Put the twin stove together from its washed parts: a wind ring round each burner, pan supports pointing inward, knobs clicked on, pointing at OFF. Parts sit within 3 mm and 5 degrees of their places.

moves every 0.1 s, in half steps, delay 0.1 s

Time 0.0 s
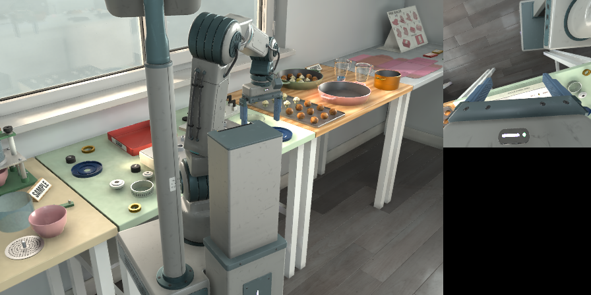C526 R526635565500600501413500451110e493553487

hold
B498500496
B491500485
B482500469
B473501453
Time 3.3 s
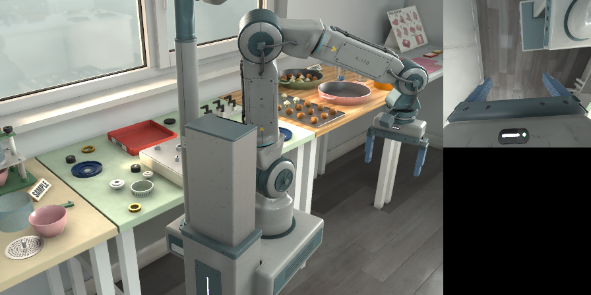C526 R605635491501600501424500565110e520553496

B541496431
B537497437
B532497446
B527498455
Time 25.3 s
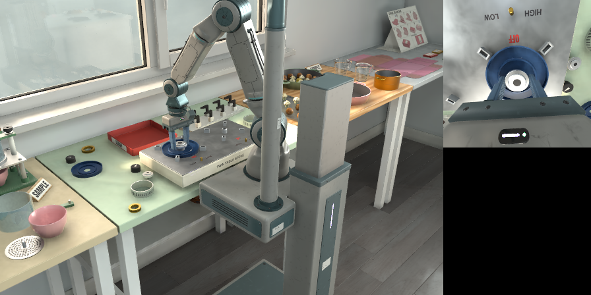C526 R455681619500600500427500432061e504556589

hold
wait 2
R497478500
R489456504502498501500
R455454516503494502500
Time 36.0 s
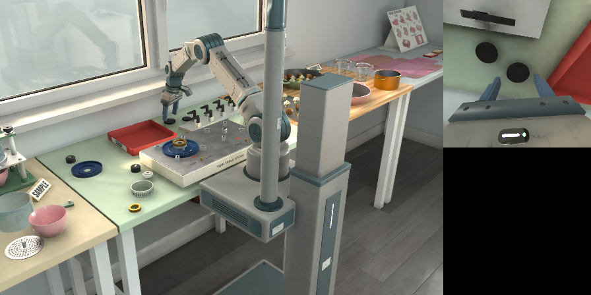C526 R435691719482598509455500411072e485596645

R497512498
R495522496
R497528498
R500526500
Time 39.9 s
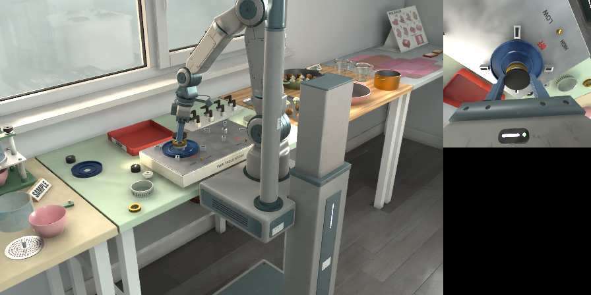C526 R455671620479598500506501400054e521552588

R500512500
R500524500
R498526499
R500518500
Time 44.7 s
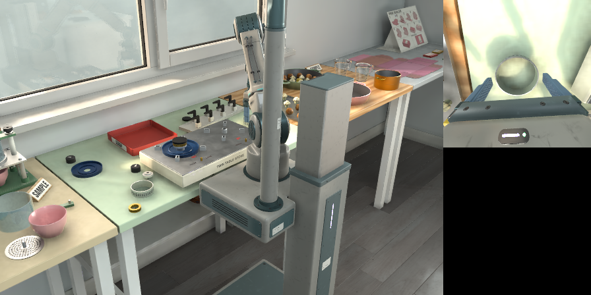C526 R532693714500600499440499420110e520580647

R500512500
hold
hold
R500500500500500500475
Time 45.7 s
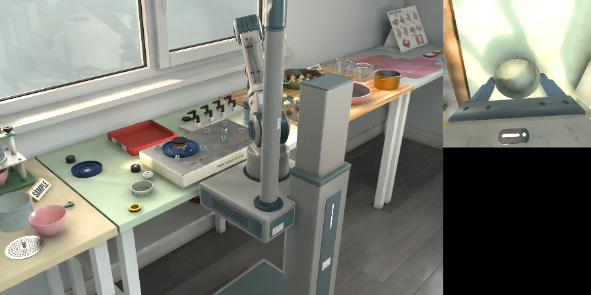C526 R532695714500600500440500420096e520581648

R490456487
R471442463
R452440441e475448431
R440438427
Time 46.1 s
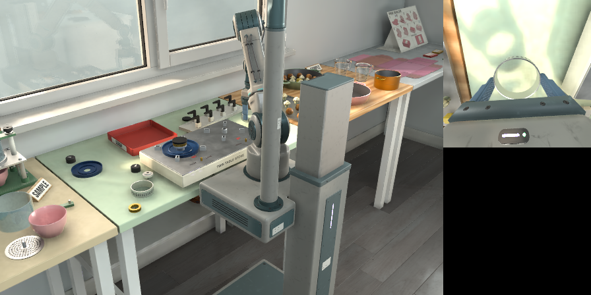C526 R528687709500600500440500420096e519576642

R437440422
R436446419
R435454418
R431466415
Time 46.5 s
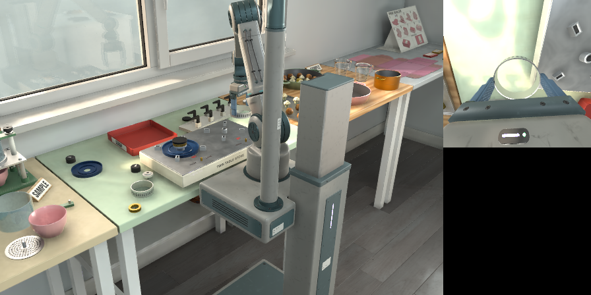C526 R514675693500600500440500420096e515565625

R430476414
R428482413
R428484410
R428486410
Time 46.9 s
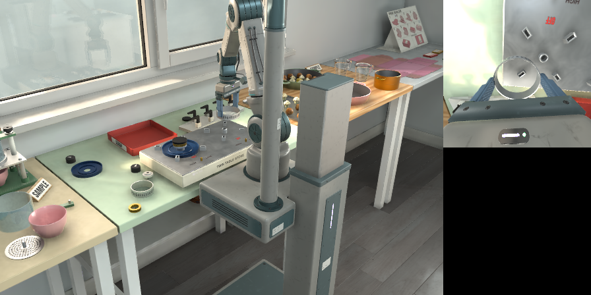C526 R498669672500600500440500420096e516557606

R429486411500500500500
R428486413
R428488413
R428488410
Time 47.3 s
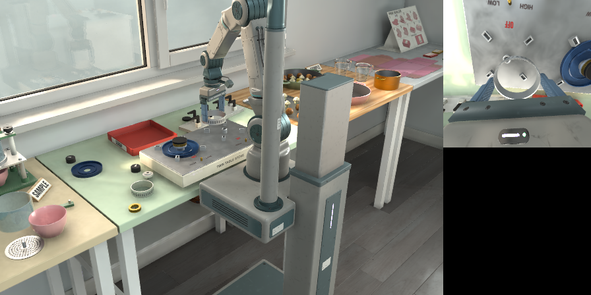C526 R485667656500600500440500420096e519554598

R428490410
R428490410
R428494413
R428500413
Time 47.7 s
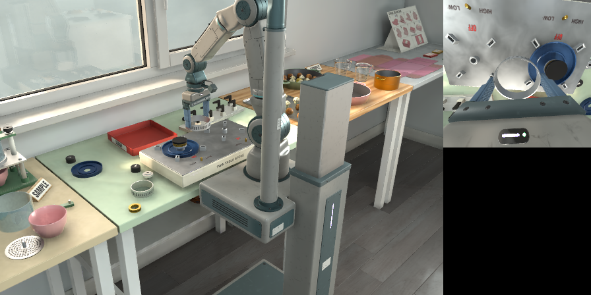C526 R468665635500600500440500420096e520553590

R433506416
R446508432
R464506452
R480504477
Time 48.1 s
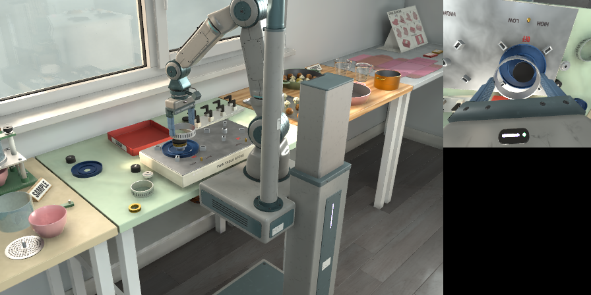C526 R456666621500600500440500420096e517553588

hold
hold
hold
hold
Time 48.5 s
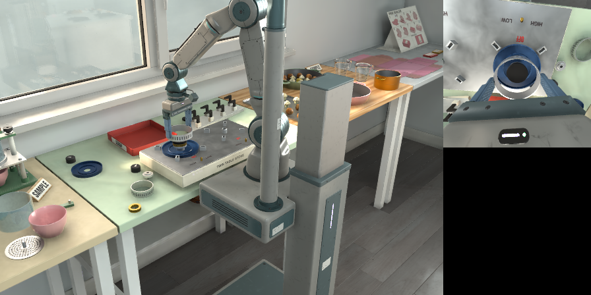C526 R455667620500600499440499420096e516553588

hold
R501514498
R501530498
R501544498
R500548500499500502500
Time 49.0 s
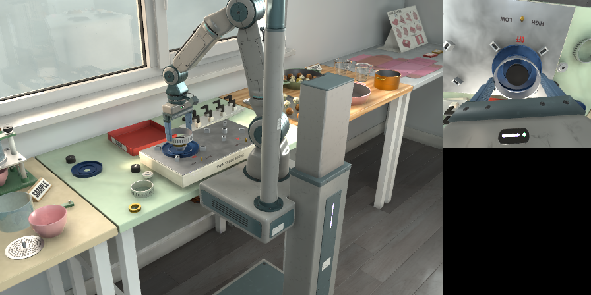C526 R455671620500600499440499420096e514554589

R500542500
R500532500
R500522500
R502516501
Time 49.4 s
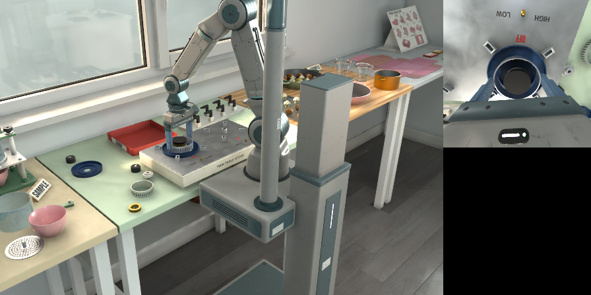C526 R455679620499600499440498420096e508556592

hold
hold
hold
R500502500500500500513
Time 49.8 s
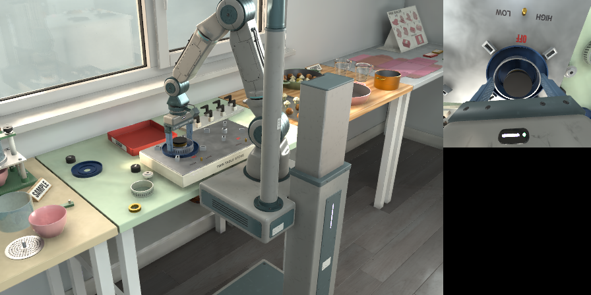C526 R456680620499600499440499420096e507556592

hold
hold
hold
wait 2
R500480500
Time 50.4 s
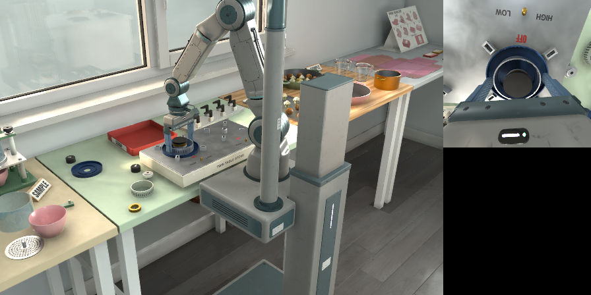C526 R456680620499600499440499420109e507556593

R498458499
R497440500
R490438500500500500460
R454458500498500499460
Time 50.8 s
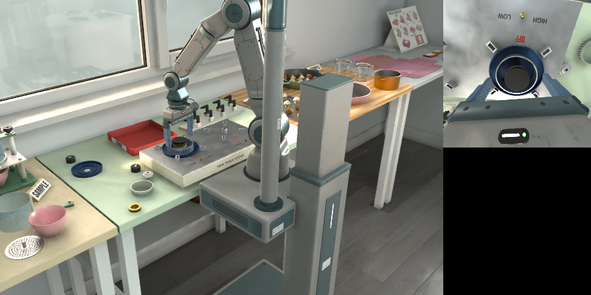C526 R455673620499600499440498420109e512554590

R417484500497500500460
R394504500497500500460
R392510500499500502460
R393516499499498502475e415534513
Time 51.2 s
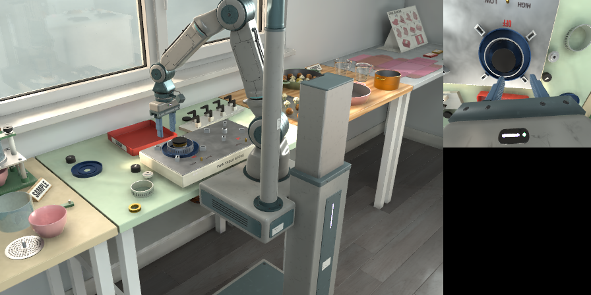C526 R438668620499600497440497420030e501558593

R393522499498500503500
R393526499
R396528501
R397532500499500502500
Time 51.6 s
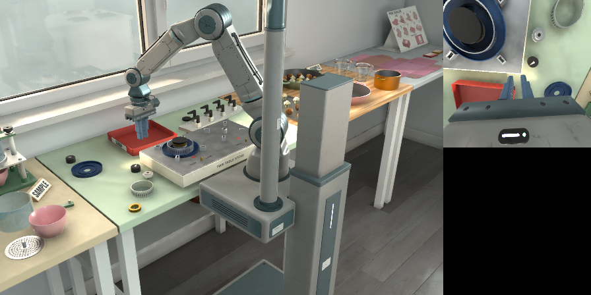C526 R416672619498600496440496420015e483567596

R397536500498500503500
R400540499
R402544501
R406550499498500503500
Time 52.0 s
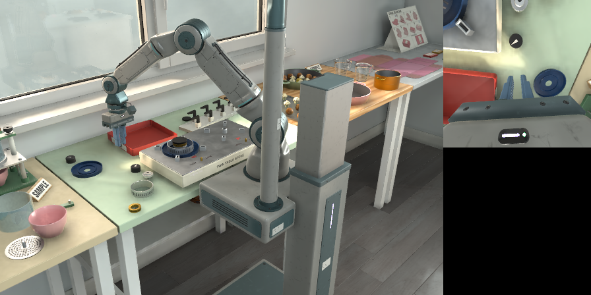C526 R398679619497600495440494420015e471577598

R414552500
R435544503
R454530500
R477514500
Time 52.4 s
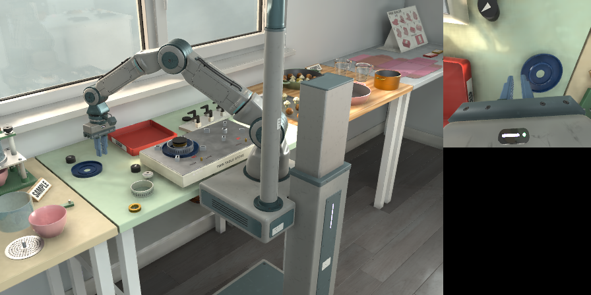C526 R379690619496600494440493420015e457595601

hold
hold
hold
R500500500
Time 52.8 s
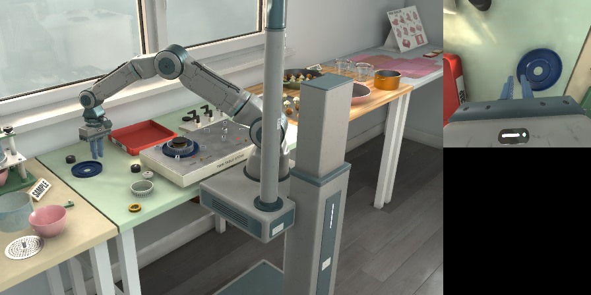C526 R377691619496600494440493420015e456596601

R500502500
R501512498
R501522496
R501526496
